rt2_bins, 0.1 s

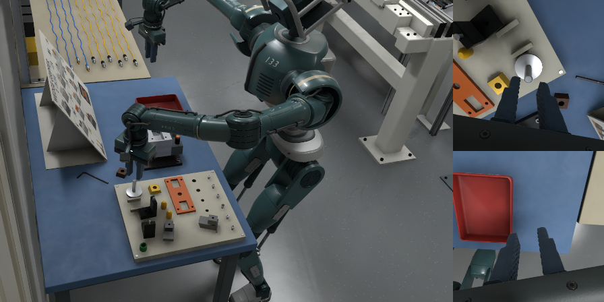R 392 -340 164, 1 0 -100, 29 -96 0, 24. L 562 167 87, 0 0 -100, 70 -71 0, 23. Base. Camera 821 1250 1155, -34 -68 -65, -93 34 13

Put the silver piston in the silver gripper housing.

0 128 128 128 128 128 128 200 128 128 127 128 128 128 202 128 128 128
